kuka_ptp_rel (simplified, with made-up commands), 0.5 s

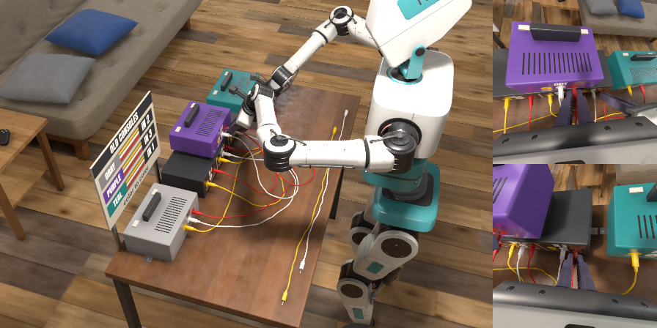R joints 93 36 -120 92 -117 36 -101, 605 -143 58, 50 23 -84, 0 -97 -26, 11. L joints 87 18 -94 87 -118 62 -101, 605 -9 153, 50 -23 -84, 0 -97 26, 11. Torso joints 388. Base. Camera 116 1309 1343, 23 -68 -70, -95 -31 -1

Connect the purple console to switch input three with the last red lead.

R: PTP_REL {A1 -0.20, A2 -0.80, A3 0.17, A4 -1.87, A5 1.67, A6 -0.45, A7 -1.74}
R: GRIP(0.0)
L: PTP_REL {A1 -0.08, A2 -0.62, A3 0.13, A4 -1.82, A5 0.55, A6 -0.47, A7 -1.26}
L: GRIP(0.0)
SET_base({forward -0.1, left 0.0, turn_left -0.01})
